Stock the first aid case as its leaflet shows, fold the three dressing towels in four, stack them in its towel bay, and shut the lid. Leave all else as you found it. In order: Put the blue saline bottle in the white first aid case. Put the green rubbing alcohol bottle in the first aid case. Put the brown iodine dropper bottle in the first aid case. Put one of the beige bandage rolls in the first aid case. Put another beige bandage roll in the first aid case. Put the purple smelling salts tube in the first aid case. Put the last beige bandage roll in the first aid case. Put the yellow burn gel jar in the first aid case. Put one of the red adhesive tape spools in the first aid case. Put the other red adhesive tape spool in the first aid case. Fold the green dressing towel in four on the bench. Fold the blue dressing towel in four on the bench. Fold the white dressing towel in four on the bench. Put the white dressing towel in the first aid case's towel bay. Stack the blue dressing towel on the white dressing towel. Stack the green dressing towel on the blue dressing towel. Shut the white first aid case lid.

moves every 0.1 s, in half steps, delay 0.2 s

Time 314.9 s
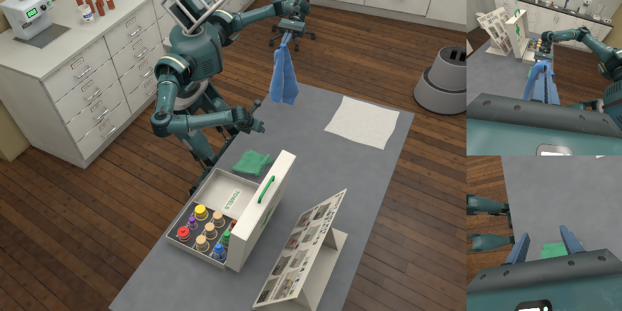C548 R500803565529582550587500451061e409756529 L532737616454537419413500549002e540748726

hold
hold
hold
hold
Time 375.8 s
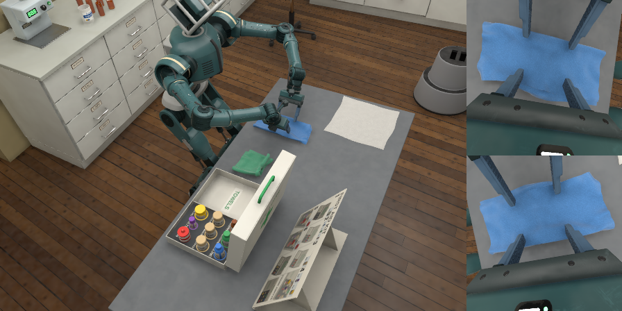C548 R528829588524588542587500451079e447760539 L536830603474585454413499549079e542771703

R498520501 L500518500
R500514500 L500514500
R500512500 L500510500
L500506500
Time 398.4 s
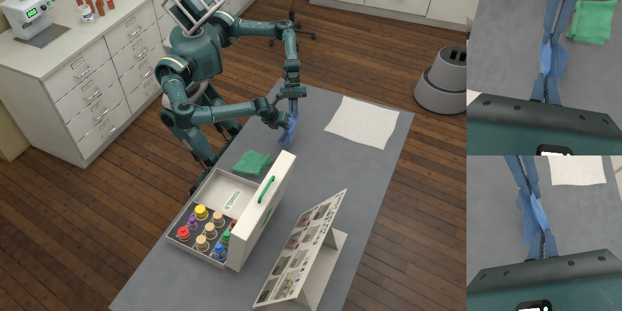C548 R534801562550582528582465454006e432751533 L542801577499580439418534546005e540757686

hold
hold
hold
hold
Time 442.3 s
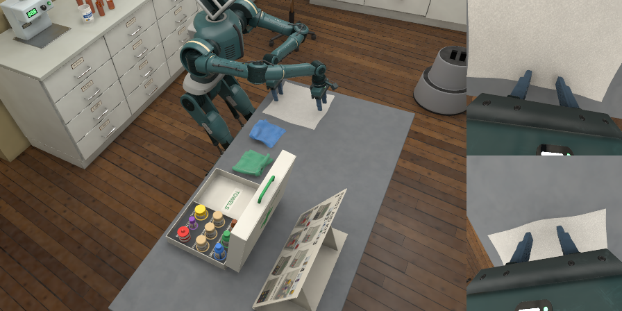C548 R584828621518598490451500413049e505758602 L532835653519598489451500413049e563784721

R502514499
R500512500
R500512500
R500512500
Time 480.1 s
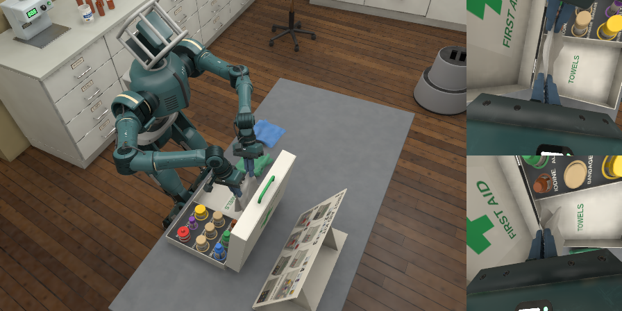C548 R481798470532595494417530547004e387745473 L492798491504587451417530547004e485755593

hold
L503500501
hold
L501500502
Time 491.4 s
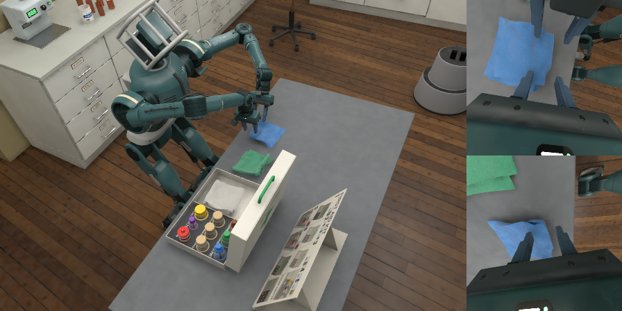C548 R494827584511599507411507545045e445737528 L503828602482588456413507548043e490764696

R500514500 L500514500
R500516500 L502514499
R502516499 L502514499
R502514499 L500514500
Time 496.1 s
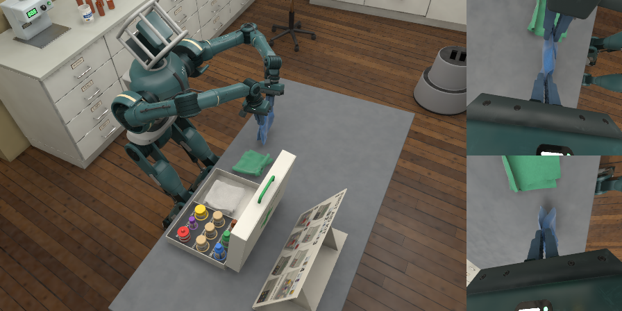C548 R506799569517598504411514544006e438727521 L515799587488588453413513548004e498757684

R504458475499500498500 L503458477499500498500
R502466480 L502466480499500498500
R501476486499500498500 L503474485
R500488493
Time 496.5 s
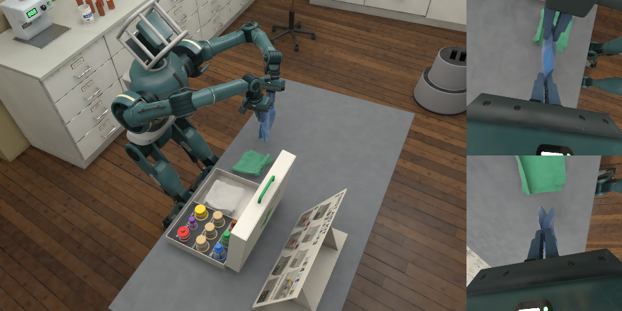C548 R506791564518598504412515544006e436724519 L516791582489587453413515548004e500754680

hold
L500500500
hold
hold
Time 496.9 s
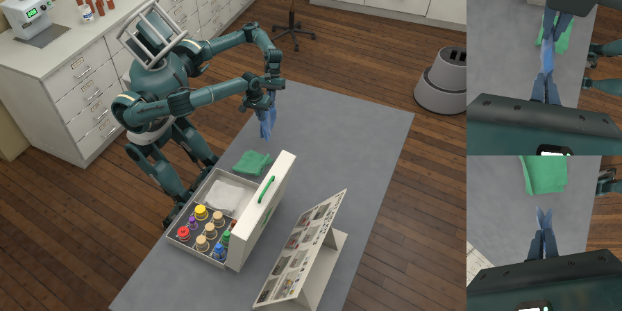C548 R507789562519598504412516544006e434723518 L516789581489587452413515548004e501752678

hold
hold
hold
hold
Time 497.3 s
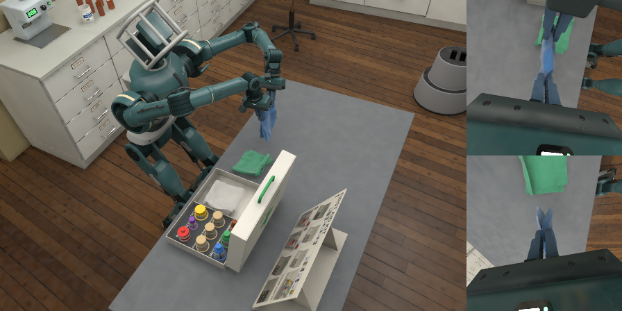C548 R507789562519598504412516544006e434723518 L516789581489587452413515548004e501752678

hold
hold
hold
hold
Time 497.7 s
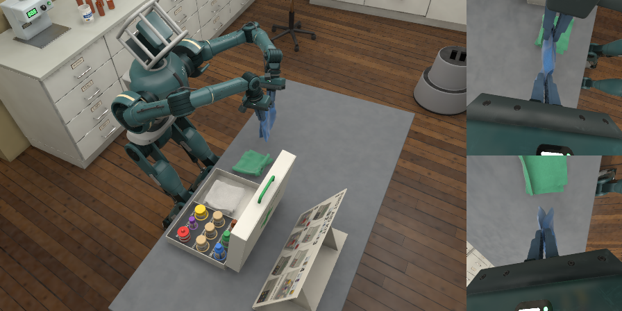C548 R507789562519598504412516544006e434723518 L516789581489587452413515548004e501752678

hold
hold
hold
hold
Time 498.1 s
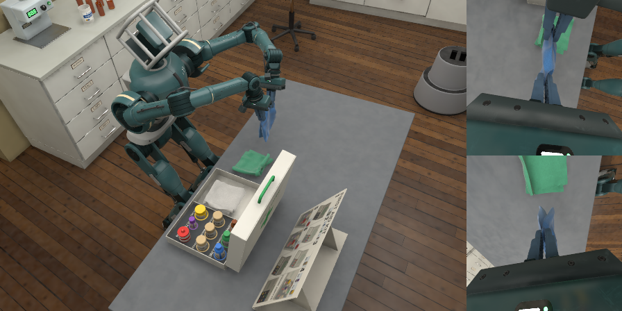C548 R507789562519598504412516544006e434723518 L516789581489587452413515548004e501752678

hold
hold
hold
hold
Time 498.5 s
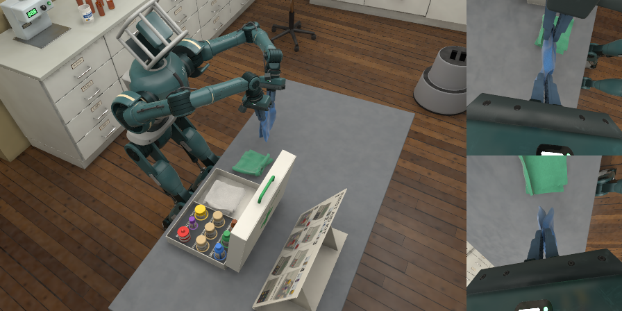C548 R507789562519598504412516544006e434723518 L516789581489587452413515548004e501752678

hold
hold
hold
hold
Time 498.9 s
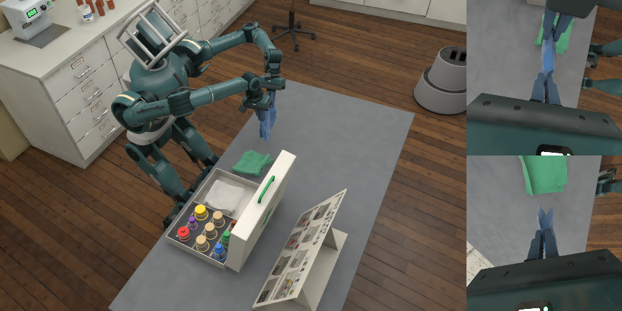C548 R507789562519598504412516544006e434723518 L516789581489587452413515548004e501752678

hold
R495498482 L495498482499500498500
R487498461499500498500 L488498463
R480496440 L481496442499500498500
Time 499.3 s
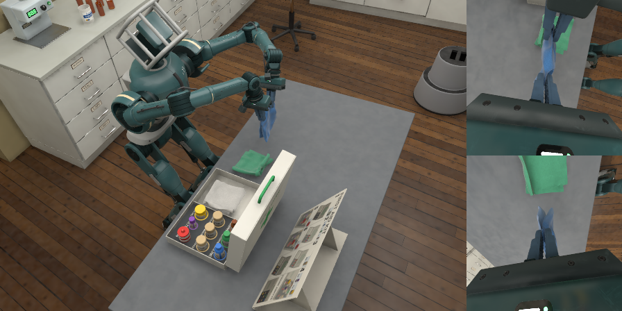C548 R506789561519598503412516544006e434723517 L516789579489587452413516548004e501752677

R475494429498500497500 L475494429498500497500
R473494421 L473494421
R472496419497500499500 L473494421498500497500
R473496416496500498500 L471494417498500497500e509482428
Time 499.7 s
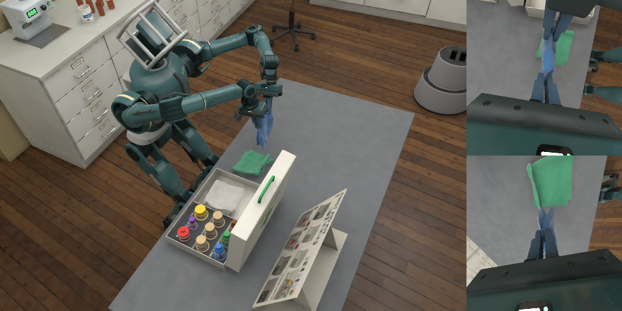C548 R502788548521598503412518544006e428722509 L512788567490587452414517548004e504751668

R473494416 L472494419496500498500e506482425
R471494417499500498500 L471492417496500498500
R471496417498500497500 L471494417498498497500
R473496416 L471494417498498497500
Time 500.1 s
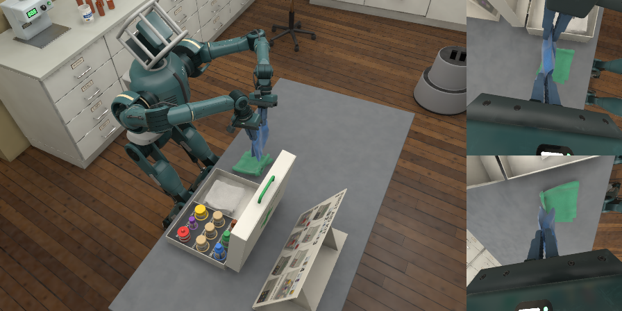C548 R496786530523597502412520544006e418721497 L505787549492586450414519548004e506748652

R473496416496502498500e452504468 L474494418498500497500
R476498422e455504473 L477498423497500495500
R479500427498500497500e460510474 L480502429
R482504432 L485502433496500498500
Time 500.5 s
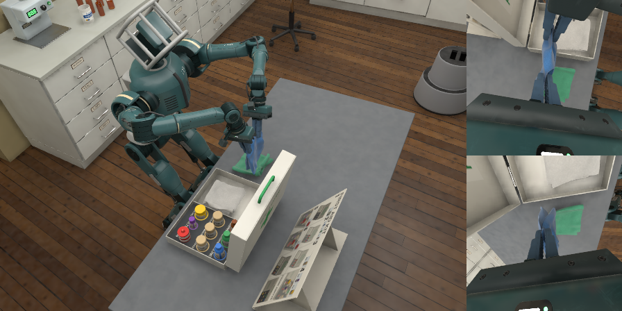C548 R489786510525597500413523544006e404723487 L499786528495586450415522547004e504745631

R485506433496500498500 L486504435496500498500
R487508436 L486506439498500497500
R487506436498500497500 L486506439497500495500
R487506436498500497500 L487506436
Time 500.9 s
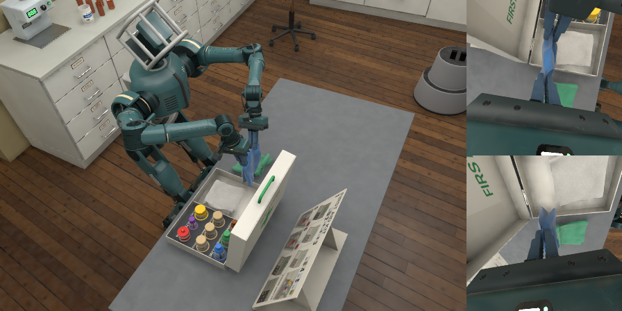C548 R486787495527596499413525543006e397727482 L495787513496586448415524547004e499746617

R485508437498502497500 L487506436498500497500
R485508437498502497500 L489506440498500497500
R487506441496500498500 L489508444498500497500
R491504452 L490506455496500498500
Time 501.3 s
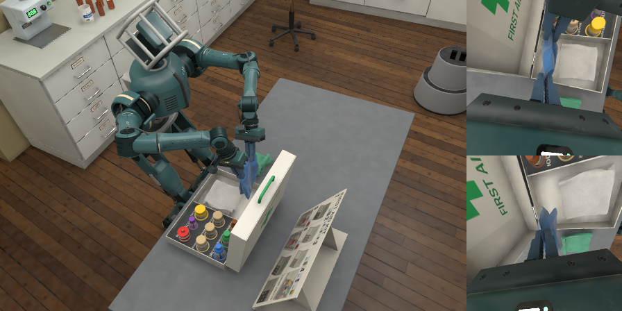C548 R483788483529596498414527543006e392730479 L493788501498585447416527547004e494747607

R492504466499500498500 L495504466
R496502481 L499500482499500498500
hold
hold
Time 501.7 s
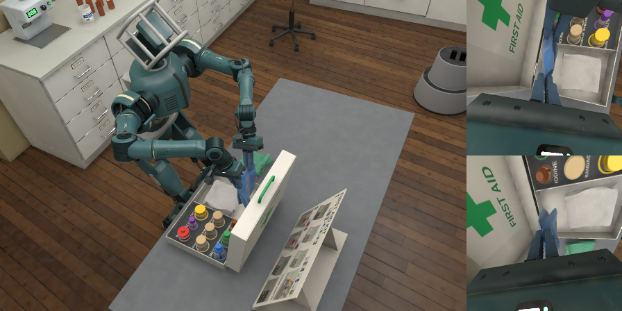C548 R481789474531595497414529543006e389733477 L491789492499584446416529546004e487748597

L501500502
hold
hold
hold
hold
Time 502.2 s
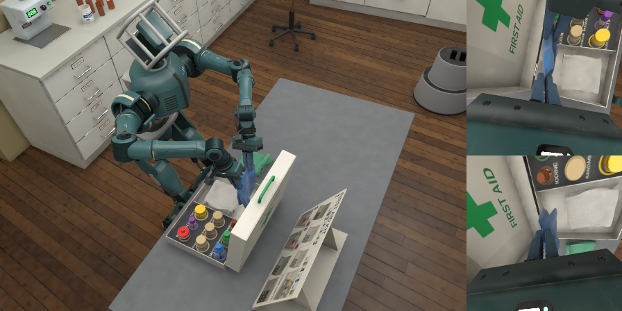C548 R481789473531595497414529543006e389733477 L491789492500584446416529546004e487748596

R500508500 L500508500499500498500
R500516500499500498500 L500516500
R500526500498500497500 L502526499498500497500
R501532497497500495500e496504498 L503532501497500495500
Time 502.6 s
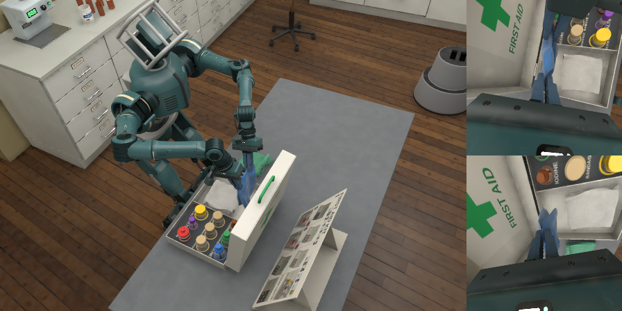C548 R481791473531595497415530542006e389733477 L491791492500584446416530546004e487749596

R502536499497502495500 L503536501497500495500
R500534500495502496500 L500536500497500495500
R496532500496500498500 L498532501498500497500
R494526501 L495526503498500497500
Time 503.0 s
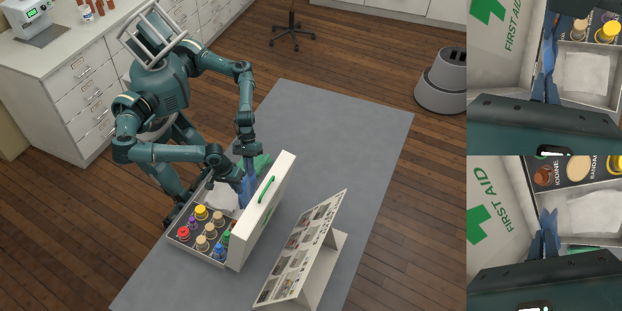C548 R482797473534594495416533542006e388734476 L491797492503583444417533546004e488752597

R491522505499500498500 L491522505
R488520507498500497500e483516491 L488522507498500497500
R481518511498500497500e472524488 L481520511498500497500
R473518513498500497500 L474518515498500497500
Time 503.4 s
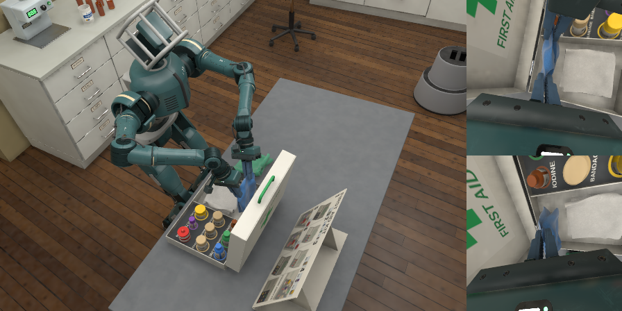C548 R480803474536593493416535542006e387736475 L490803492504582443418536545004e489754598

R471516514498500497500 L470516517498500497500
R470514517497500495500 L471514519498500497500
R470516517 L470516517498500497500e505486509
R471518514498500497500e468524493 L472516516498500497500
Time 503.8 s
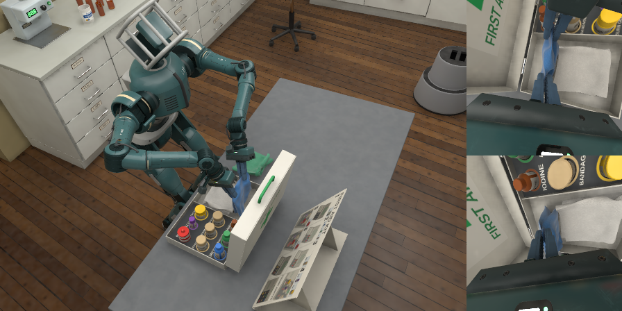C548 R474807477539592492417538541006e380740473 L484807496506581442419538545004e491754601

R473518513498500497500e471526494 L476518514500500496500
R475520512498500497500 L477518513497500495500
R479518512498500497500 L479518512497500495500
R479520512498502497500 L479520512498500497500
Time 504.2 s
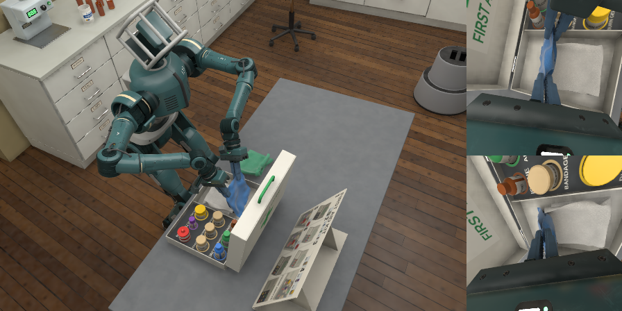C548 R468811481542590491418542540006e373744472 L478811499509580441420541544004e492752602

R480522509496502498500 L479522512498500497500
R480522509498500497500 L479520512498500497500
R481520511498500497500e476526498 L481520511498500497500
R478520510498500497500 L479520512497500495500
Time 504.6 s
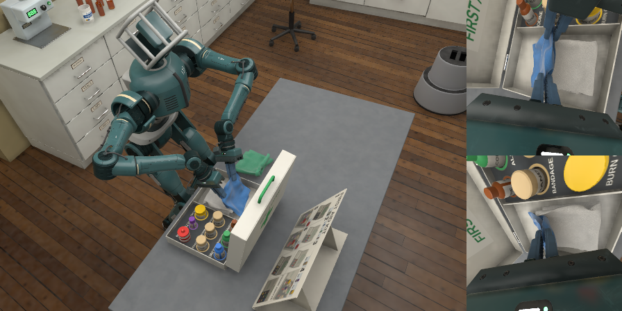C548 R463816483544589489420545540006e368748471 L473816502511578439422545543004e493753603

R478520510498500497500 L479520512
R479520512495500496500 L481520511500498496500
R478522510 L481522511499500494500
R480520509498500497500e478522501 L481520511497500495500
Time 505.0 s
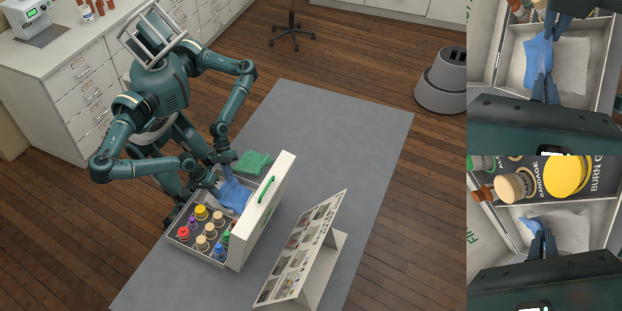C548 R458820486547587487421548539006e363752471 L468821504514577438423548542004e492755602

R482518508498500497500 L484518512498500497500
R483516507498500497500 L485516511498500497500
R487514505498500497500 L486514508498500497500
R488514507 L486514508498500497500
